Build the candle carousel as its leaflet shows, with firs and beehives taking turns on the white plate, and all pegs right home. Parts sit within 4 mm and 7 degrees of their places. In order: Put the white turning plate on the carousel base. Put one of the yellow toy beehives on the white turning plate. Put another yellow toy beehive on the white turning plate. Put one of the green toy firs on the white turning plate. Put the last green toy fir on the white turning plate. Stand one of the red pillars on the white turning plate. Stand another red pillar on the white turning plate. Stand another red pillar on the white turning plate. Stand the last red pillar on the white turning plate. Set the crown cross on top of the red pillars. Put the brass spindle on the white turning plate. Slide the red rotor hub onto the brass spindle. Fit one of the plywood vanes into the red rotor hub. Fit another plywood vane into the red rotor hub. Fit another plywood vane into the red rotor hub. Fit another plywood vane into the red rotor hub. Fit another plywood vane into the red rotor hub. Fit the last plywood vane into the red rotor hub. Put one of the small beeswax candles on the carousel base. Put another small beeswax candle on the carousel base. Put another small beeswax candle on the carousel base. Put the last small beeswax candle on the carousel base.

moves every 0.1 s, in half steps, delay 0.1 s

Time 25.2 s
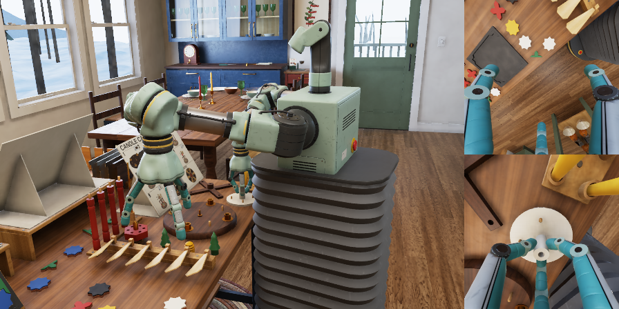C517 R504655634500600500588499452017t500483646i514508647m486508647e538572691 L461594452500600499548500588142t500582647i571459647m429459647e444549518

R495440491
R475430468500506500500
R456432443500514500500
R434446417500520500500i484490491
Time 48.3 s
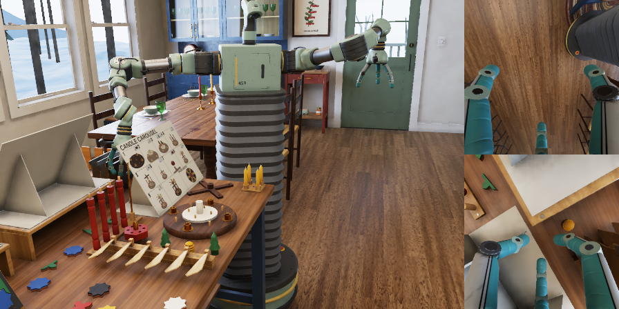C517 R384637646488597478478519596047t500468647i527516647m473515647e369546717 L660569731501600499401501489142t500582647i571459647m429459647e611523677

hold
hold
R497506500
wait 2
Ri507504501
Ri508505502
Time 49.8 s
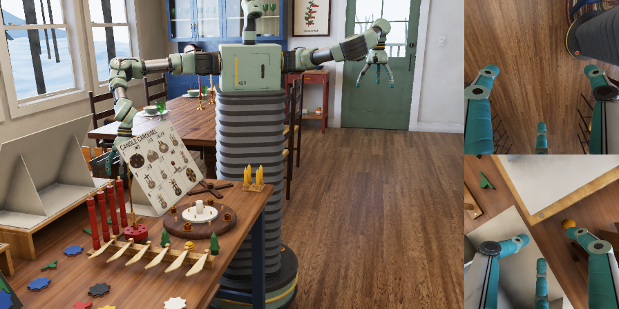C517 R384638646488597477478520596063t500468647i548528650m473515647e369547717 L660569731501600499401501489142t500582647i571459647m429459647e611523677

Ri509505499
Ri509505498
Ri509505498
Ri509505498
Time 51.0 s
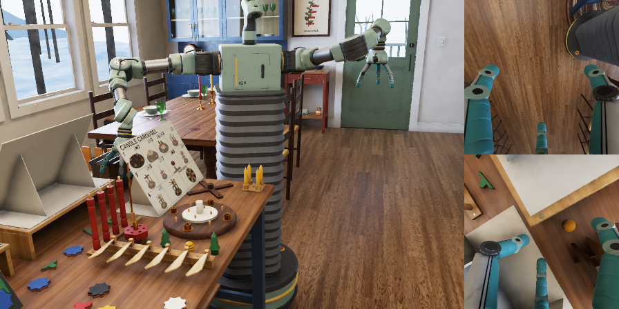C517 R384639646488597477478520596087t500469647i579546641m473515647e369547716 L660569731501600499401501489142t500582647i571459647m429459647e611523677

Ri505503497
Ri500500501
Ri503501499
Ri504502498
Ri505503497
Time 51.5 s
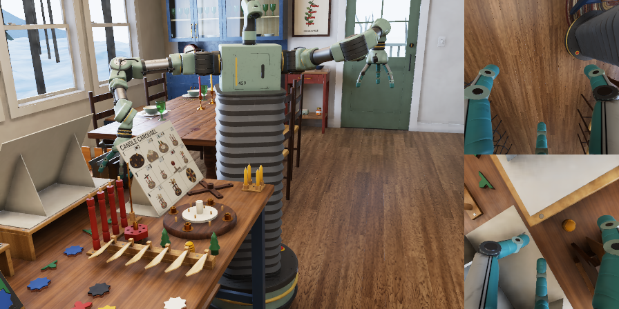C517 R384639646488597477478520596091t500469647i584549638m473515647e369547716 L660569731501600499401501489142t500582647i571459647m429459647e611523677

Ri504503497
Ri502501498
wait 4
R497508500
R499512499
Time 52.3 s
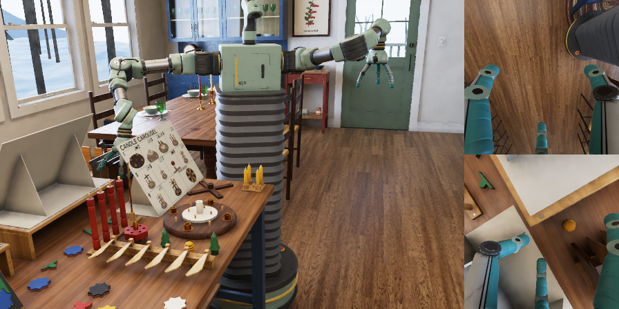C517 R384639646488597477478520596095t500469647i589551635m473515647e369547716 L660569731501600499401501489142t500582647i571459647m429459647e611523677

R499518499504498499500
R499520499
R497522500506498497500
R497522500506498497500
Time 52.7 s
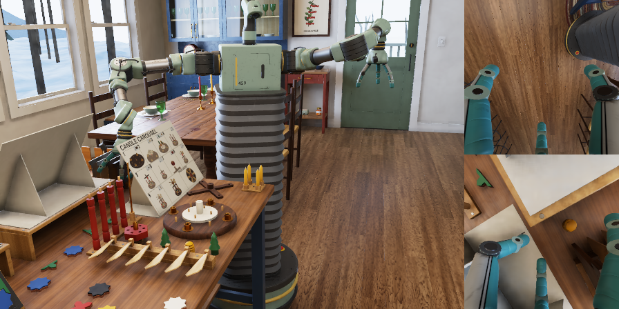C517 R384641646488597478478518596095t500469647i589551635m473515647e370547715 L660569731501600499401501489142t500582647i571459647m429459647e611523677

R497522500506498497500
R497520500506498497500
R497520500507498499500
R497522500
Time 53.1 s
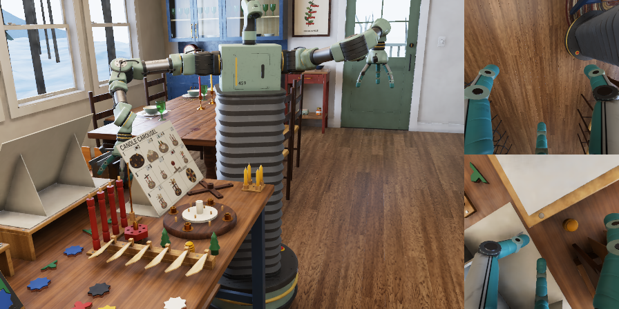C517 R384643646489598481477516596095t500469647i589551635m473515647e370548713 L660569731501600499401501489142t500582647i571459647m429459647e611523677

R497522500506498500500
R497522500504498499500
R499520499506496497500
R496522499
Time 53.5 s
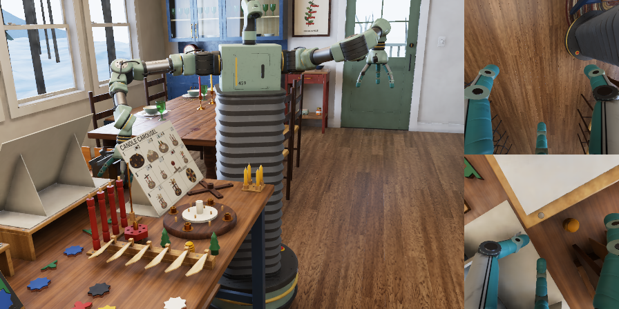C517 R384646646489598483476514596095t500469647i589551635m473515647e371548711 L660569731501600499401501489142t500582647i571459647m429459647e611523677

R496522499506498497500
R497522500506498497500
R499520499
R497520500504498499500
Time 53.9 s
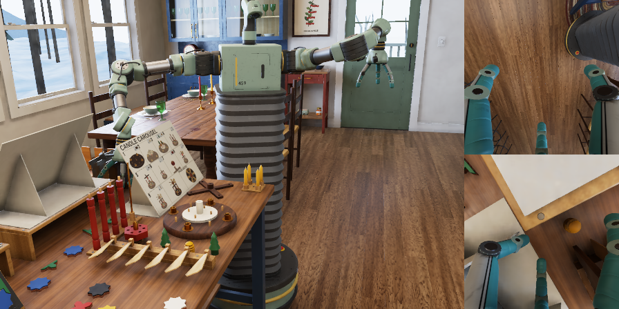C517 R384648647490598486475512596095t500469647i589551635m473515647e372549709 L660569731501600499401501489142t500582647i571459647m429459647e611523677

R497522500504498499500e504506493
R496522501503498497500e503506494
R496522501
R497522500
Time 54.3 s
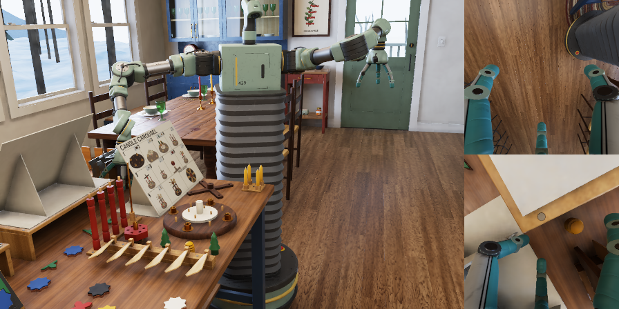C517 R384651647491599487474510596095t500469647i589551635m473515647e373551708 L660569731501600499401501489142t500582647i571459647m429459647e611523677

R497522500500500497500
R497522500
R496522501500500497500
R497522500
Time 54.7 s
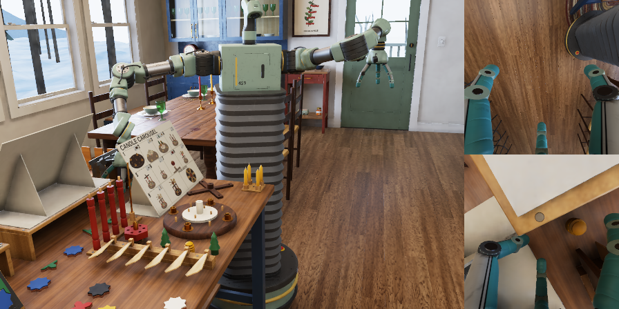C517 R384653647492599487474511596095t500469647i589551635m473515647e373552707 L660569731501600499401501489142t500582647i571459647m429459647e611523677

R496522501501500496500
R496522501
R496522501500500494500
R496522501
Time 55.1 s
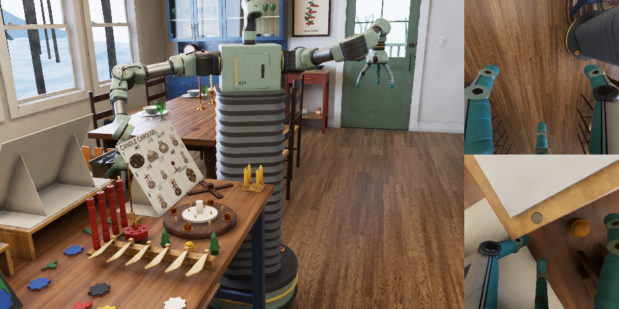C517 R384656647493599487475511596095t500469647i589551635m473515647e374553706 L660569731501600499401501489142t500582647i571459647m429459647e611523677

R496522501499498496500
R496522501
R496522501
R494522500499500496500
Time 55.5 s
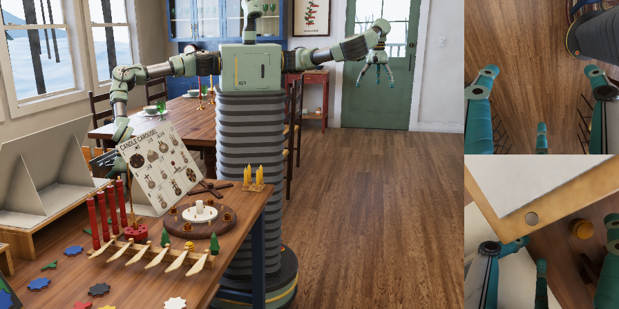C517 R384658647495599485474513596095t500469647i589551635m473515647e374555706 L660569731501600499401501489142t500582647i571459647m429459647e611523677

R494522503
R494522503499500496500
R496520501
hold
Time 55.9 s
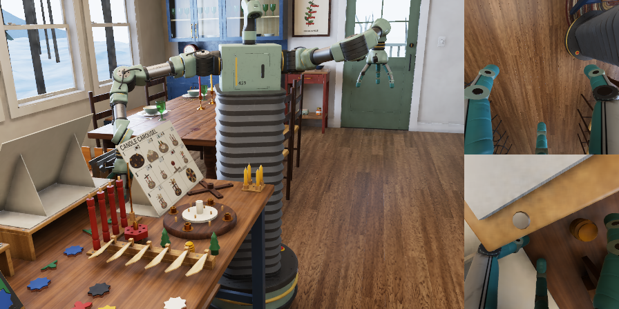C517 R384661648496599484475514596095t500469647i589551635m473515647e374556706 L660569731501600499401501489142t500582647i571459647m429459647e611523677

R496506499 L496502501500500500500
L494502500
hold
hold
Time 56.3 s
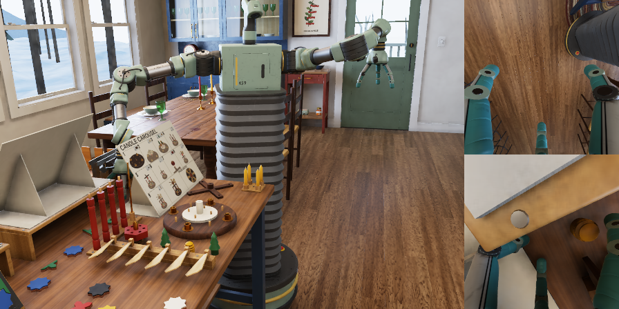C517 R384661648496599484475514596094t500469647i589551635m473515647e374556706 L660569731501600499401501490142t500582647i571459647m429459647e610523677

hold
L496498507500500500500
Ri495497504
Ri492496506 L496498504
Ri492496506
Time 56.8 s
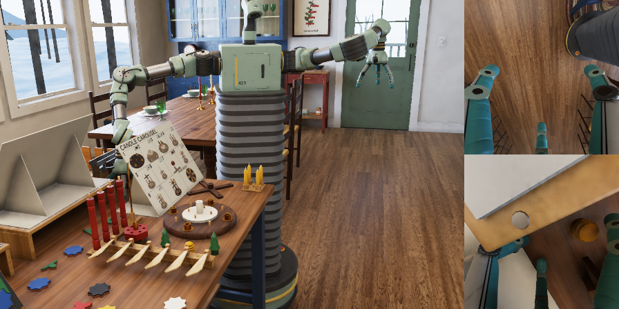C517 R384661648496599484475514596094t500469647i589551635m473515647e374556706 L660569731501600499401501490142t500582647i571459647m429459647e611523677

Ri492495505
Ri492495505
Ri492495505
Ri492495504
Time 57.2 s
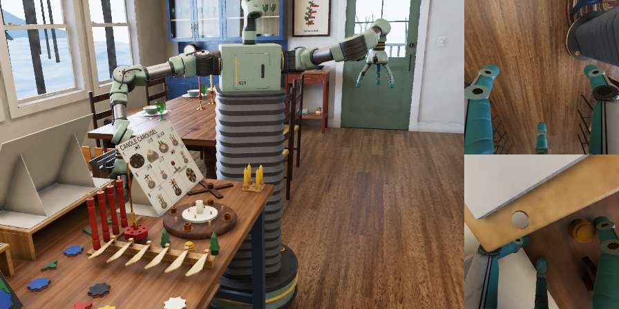C517 R384661648496599484475514596086t500469647i579545642m473515647e374556706 L660569730501600498401501490142t500582647i571459647m429459647e610523677

Ri491495504
Ri491495504
Ri491495503
Ri491495503
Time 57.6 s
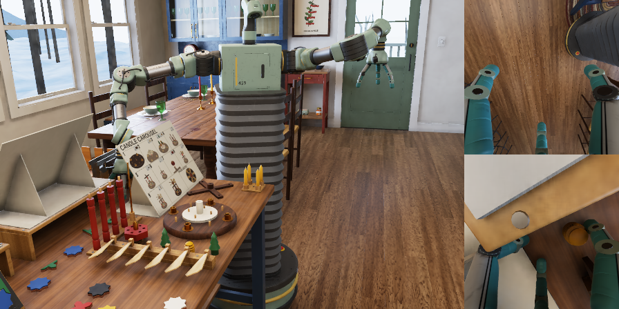C517 R384661648496599484475514596079t500468647i569540647m473515647e374556706 L660569730501600498401501490142t500582647i571459647m429459647e610523677

Ri491495503
Ri491495502
Ri491495502
Ri491495502
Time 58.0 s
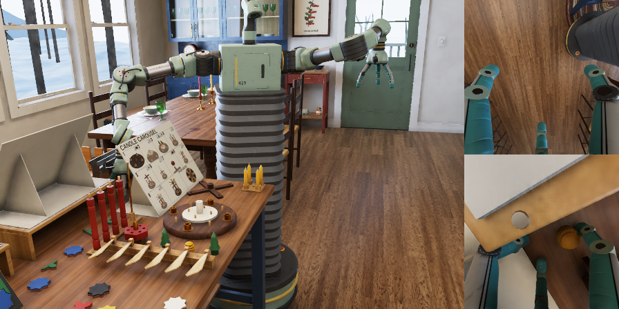C517 R384661648496599484475514596071t500468647i559534650m473515647e374556706 L660569730501600498401501490142t500582647i571459647m429459647e610523677

Ri491495501
Ri491495501
Ri491495501
Ri499500499
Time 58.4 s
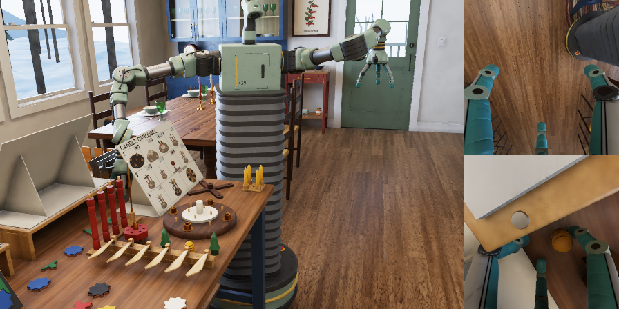C517 R384661648496599484475514596064t500468647i549528652m473515647e374556706 L660569730501600498401501490142t500582647i571459647m429459647e610523677

Ri491495500
Ri491495500
Ri491495500
Ri491495500
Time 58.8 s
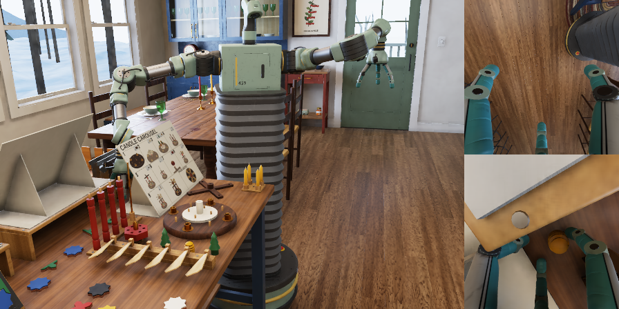C517 R384661648496599484475514596060t500468647i544525652m473515647e374556706 L660569730501600498401501490142t500582647i571459647m429459647e610523677

R496508499i491495499
Ri491495499
Ri491496499
Ri494497499
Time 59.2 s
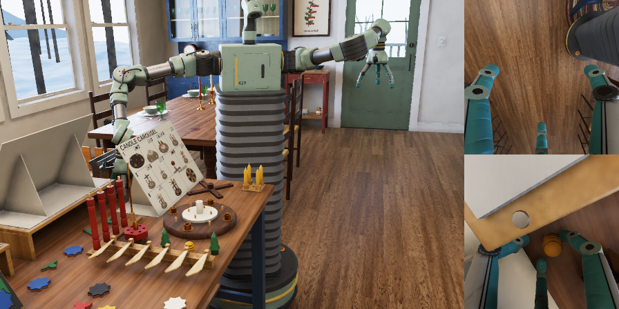C517 R384661648496599484475514596053t500468647i535520651m473515647e374556706 L660569730501600498401501490142t500582647i571459647m429459647e610523677

Ri496499499
hold
hold
hold
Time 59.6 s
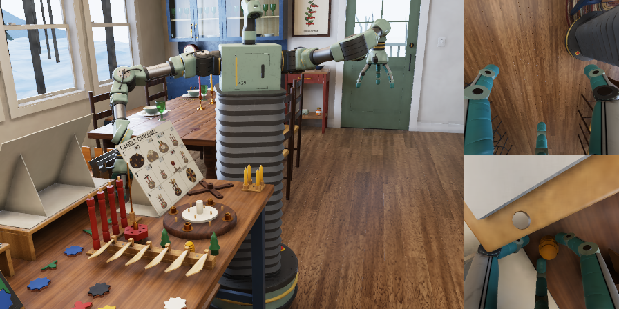C517 R384661648496599484475514596049t500468647i529518650m473515647e374556706 L660569730501600499401501490142t500582647i571459647m429459647e610523677

hold
Ri500500499
Ri502500499
Ri502500499
Ri501500499
Ri499499499
Ri499499499
Ri498499499
Ri498499499
Ri499499499
